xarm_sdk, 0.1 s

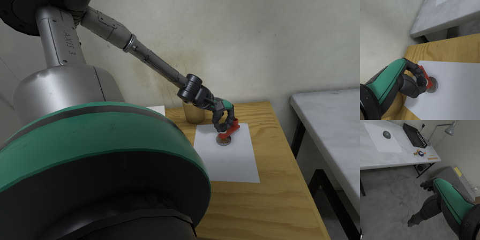R 408 -331 265, 0 0 -100, 100 0 0, 96, tips 15 -12 123, 21 106 124, 4 106 125, -13 107 122, -28 104 102. L 388 484 54, 0 1 -100, -99 -15 0, 21, tips 15 -26 124, 24 -60 126, 6 -63 125, -10 -43 56, -22 -42 51. Base. Head 67 32. Camera 129 82 461, 20 78 -59, 90 -39 -20
right.set_servo_cartesian([408.1, -331.1, 265.2, 180.0, 0.0, 90.0])
right.set_gripper_position(850)
right.move_thumb(14.9, -12.0, 123.1)
right.move_index(21.1, 105.6, 124.2)
right.move_middle(3.9, 106.3, 125.3)
right.move_ring(-12.6, 106.7, 121.6)
right.move_little(-28.2, 104.3, 102.2)
left.set_servo_cartesian([387.9, 484.2, 54.3, 179.8, 0.4, -81.6])
left.set_gripper_position(182)
left.move_thumb(14.8, -26.0, 124.4)
left.move_index(24.3, -60.2, 125.7)
left.move_middle(5.6, -63.0, 125.0)
left.move_ring(-9.8, -43.5, 55.6)
left.move_little(-21.8, -41.6, 50.6)
base.move(0.0, 0.0, 0.0)
head.move(67.3, 32.1)

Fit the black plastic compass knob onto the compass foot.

right.set_servo_cartesian([409.3, -330.7, 264.9, 180.0, 0.0, 90.0])
left.set_servo_cartesian([385.4, 483.0, 51.0, 179.6, 0.0, -106.1])
left.set_gripper_position(51)
left.move_thumb(18.1, -54.8, 114.4)
left.move_index(21.2, -44.9, 119.9)
left.move_middle(5.5, -50.3, 120.0)
left.move_ring(-9.9, -43.7, 55.5)
left.move_little(-21.4, -41.6, 50.6)
base.move(0.0, -0.1, 0.0)
